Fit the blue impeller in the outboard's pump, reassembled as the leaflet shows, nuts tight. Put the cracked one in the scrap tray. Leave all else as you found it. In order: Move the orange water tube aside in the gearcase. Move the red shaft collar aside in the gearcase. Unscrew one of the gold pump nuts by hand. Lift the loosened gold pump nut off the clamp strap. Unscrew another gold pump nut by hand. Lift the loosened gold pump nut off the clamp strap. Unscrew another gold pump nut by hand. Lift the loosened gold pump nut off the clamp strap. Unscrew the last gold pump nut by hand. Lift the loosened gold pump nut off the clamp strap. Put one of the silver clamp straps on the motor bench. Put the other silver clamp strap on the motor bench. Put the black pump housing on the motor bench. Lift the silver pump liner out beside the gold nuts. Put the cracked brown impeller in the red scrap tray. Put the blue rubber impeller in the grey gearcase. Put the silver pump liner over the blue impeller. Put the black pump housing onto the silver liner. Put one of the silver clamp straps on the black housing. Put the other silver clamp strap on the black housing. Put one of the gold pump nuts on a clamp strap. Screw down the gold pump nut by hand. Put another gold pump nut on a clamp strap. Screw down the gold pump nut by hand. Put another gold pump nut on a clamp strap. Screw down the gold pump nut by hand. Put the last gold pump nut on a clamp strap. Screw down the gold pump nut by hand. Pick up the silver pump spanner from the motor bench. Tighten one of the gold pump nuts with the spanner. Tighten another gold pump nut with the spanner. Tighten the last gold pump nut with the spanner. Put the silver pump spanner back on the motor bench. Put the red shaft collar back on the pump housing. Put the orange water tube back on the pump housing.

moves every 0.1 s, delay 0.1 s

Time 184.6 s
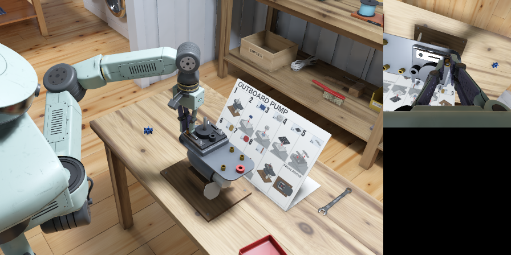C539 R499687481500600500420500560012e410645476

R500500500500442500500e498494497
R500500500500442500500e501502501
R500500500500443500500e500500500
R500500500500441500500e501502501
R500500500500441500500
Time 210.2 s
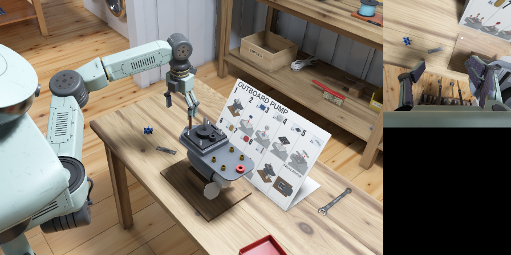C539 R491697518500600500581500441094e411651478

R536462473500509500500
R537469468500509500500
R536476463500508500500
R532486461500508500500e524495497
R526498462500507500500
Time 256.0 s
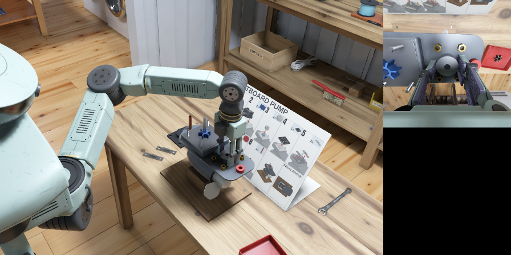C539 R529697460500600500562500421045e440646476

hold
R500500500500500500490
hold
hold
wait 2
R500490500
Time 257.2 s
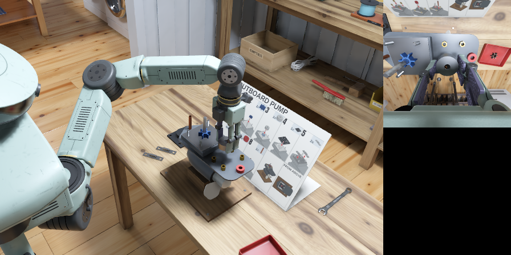C539 R527685462500600500562500421045e439641474

R475464532
R475472532
R479484528
R483495522
R489508514
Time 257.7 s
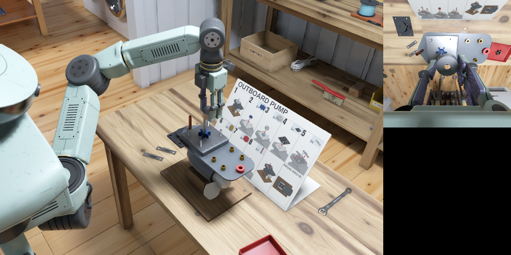C539 R515667478500600499562499421045e429636473

R495517506
R499519502
R500515500
R500508500
hold
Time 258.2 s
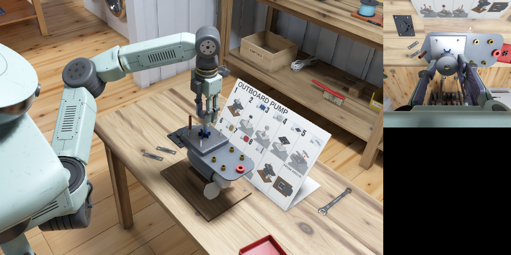C539 R512675481500600500562500421045e425639475

R500500500
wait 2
R500501500
hold
R500503500
R500505500
R500505500
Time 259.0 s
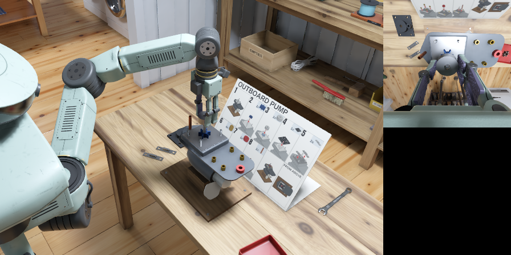C539 R512675482500600500562500421045e425640475

R500505500
R500506500
R500506500
R501505500
R501505500
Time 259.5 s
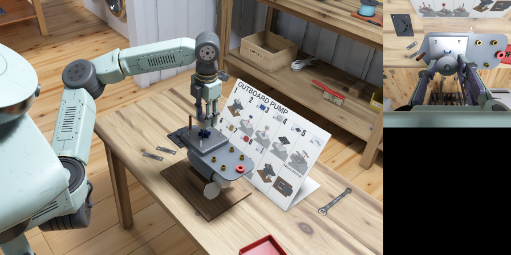C539 R512679482500600500562500421045e424641476

R500506500
R499506500
R500505500
R500505500
R500506500
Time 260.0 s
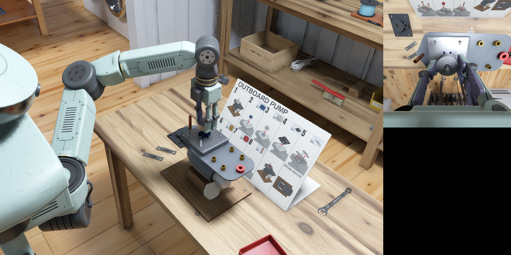C539 R512682482500600500562500421045e424642476

R500506500
R500506500
R500505500
R500505500
R500506500
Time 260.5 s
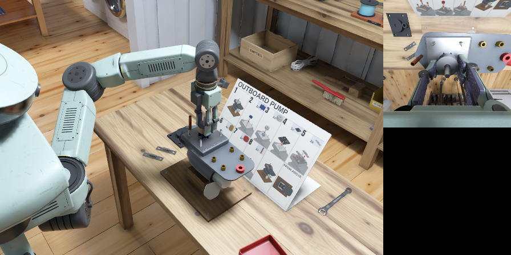C539 R512685482500600500562500421045e424644477

R500506500
R500505500
R500505500
R500505500
R500506500
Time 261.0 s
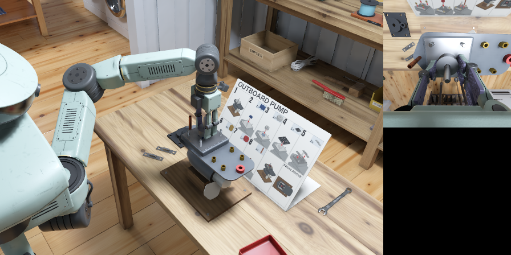C539 R512688482500600500562500421045e423645477

R500506500
R500505500
R500504500
hold
hold
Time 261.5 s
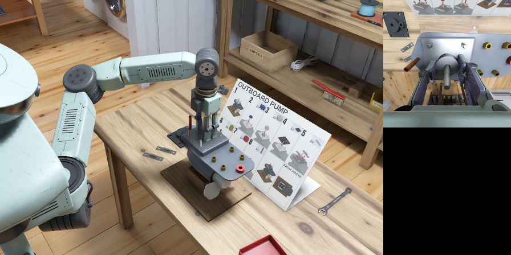C539 R512691481500600500562500421045e423646478

R500500500500500500513
hold
hold
hold
hold
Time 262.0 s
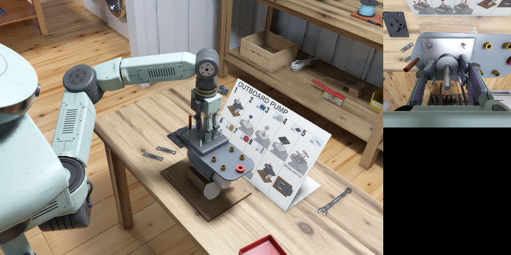C539 R512691481500600500562500421056e423646478

hold
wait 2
R500491500
R499481500
R499472500500503500500
R500466501500507500514
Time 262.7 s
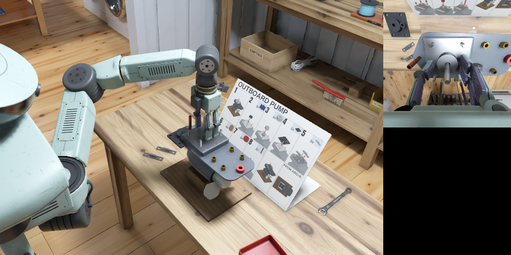C539 R512688482500600500562500421058e423645477

R500459504500512500500
R498456508500516500500
R495464514500516500500
R494476521500514500500
R492493528500514500500
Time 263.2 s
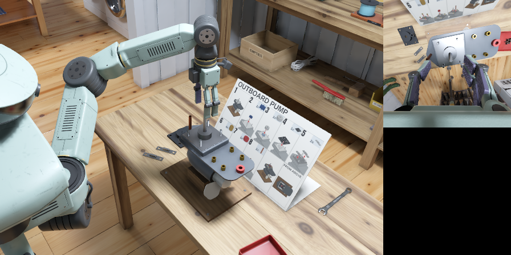C539 R511668484500600500545499411072e427638474

R490507533501515500500
R489523537501517500500
R489533539501520500500
R488541540500521500500
R488546539500523500500e490518507
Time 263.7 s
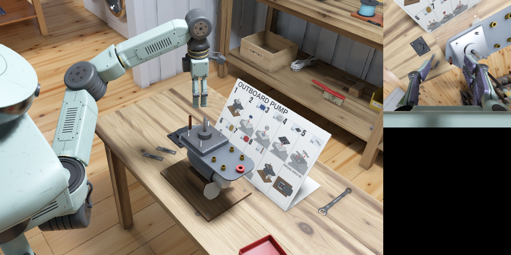C539 R505672503500600500512500401072e425644477

R489547537501523500500
R489547535501523500500
R490550534501523500500
R491550532501522500500
R491549531501522499500
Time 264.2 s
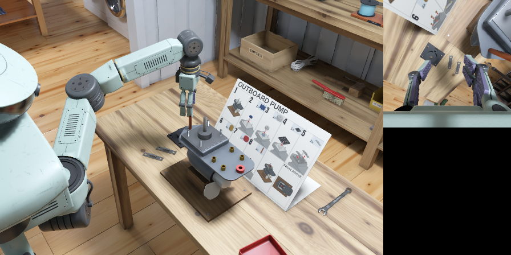C539 R499699523500600499469499405072e422657481

R491551531501523499500
R492550529501522500500
R493547526501521500500
R494539521501518500500
R495532516501514500500
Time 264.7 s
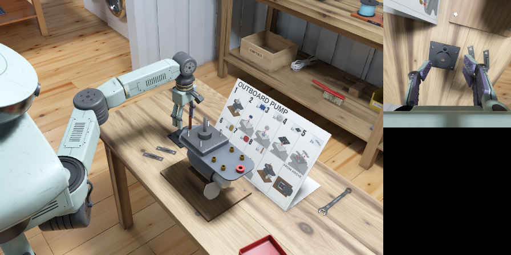C539 R494726539500600499433499426072e424672483

R498523510501510500500
R499516506501506499500
R499507503
R499501501500501500500
hold
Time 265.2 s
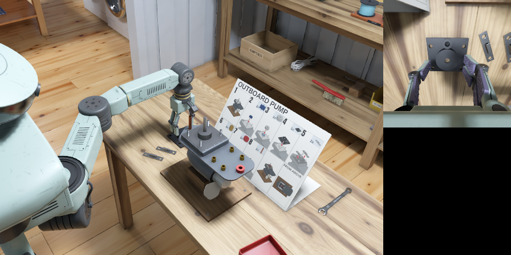C539 R492737545500600500422500438072e425677484

hold
hold
R500508500
R501516500500501500500
R501518500
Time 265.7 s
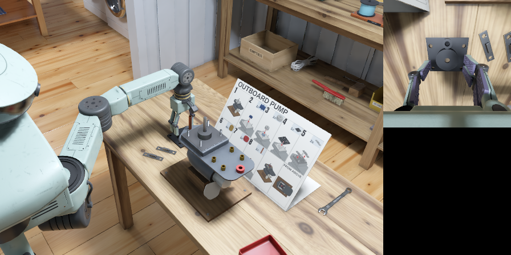C539 R492738545500600500421500439072e425678484

R500515500
R500509500
hold
hold
R500500500500500500473
